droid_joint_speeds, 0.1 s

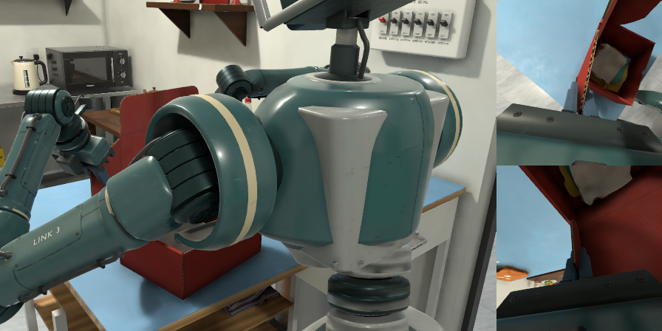R joints 94 35 -90 114 -116 88 85, 497 -107 229, 50 -4 -86, 10 99 1, 3. L joints 43 42 -24 115 74 -93 -16, 473 171 229, 31 -49 -82, -88 -46 -6, 7. Torso joints 406. Base. Camera -368 501 570, 72 -61 -33, -64 -77 3

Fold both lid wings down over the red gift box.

[0.00, 0.00, 0.00, 0.00, 0.00, 0.00, 0.00, 0.96, -0.02, 0.00, 0.02, -0.01, -0.03, 0.03, 0.07, 0.92, 0.000, 0.000, 0.000, 0.00]
